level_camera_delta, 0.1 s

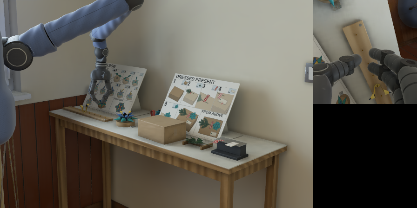R -306 534 2475, -5 100 -2, -94 -5 -34, 12, tips 0 -18 177, 15 16 179, -15 17 178. Base. Camera 645, 0 22 98, 100 -1 0

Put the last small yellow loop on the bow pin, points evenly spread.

R476503522500489501500t500500500i500499500m500499500
